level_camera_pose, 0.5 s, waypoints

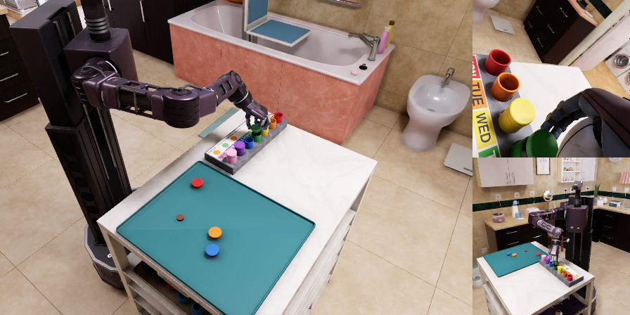R 84 731 970, 0 100 0, 100 0 -5, 30, tips 12 14 104, 20 57 105, 6 57 105, -8 34 48, -18 34 44. Base. Camera 823, 1 67 74, 100 -1 0
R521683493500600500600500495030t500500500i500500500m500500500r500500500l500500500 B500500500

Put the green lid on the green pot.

R521685493500600500600500495015t501516497i499493498m500491497r500500501
